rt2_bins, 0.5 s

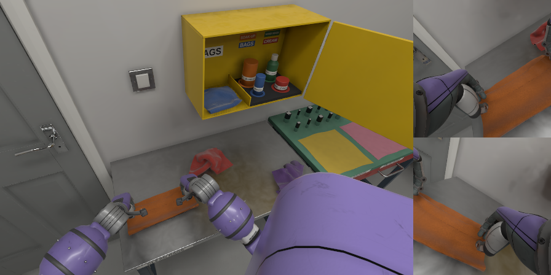R 617 -102 46, 2 9 -100, 100 0 2, 11, tips 16 36 122, 21 61 124, 4 62 124, -13 65 122. L 623 107 48, 3 -9 -100, -100 0 -3, 10, tips 16 -37 122, 21 -61 124, 4 -63 124, -12 -65 121. Base. Camera 169 12 824, 65 -28 -70, -38 -93 2

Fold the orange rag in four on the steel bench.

0 129 135 106 124 131 128 202 128 128 128 128 128 128 128 128 128 128 128 128 128 121 106 131 130 129 203 128 128 128 128 128 128 128 128 128 128 128 128 128 128 128
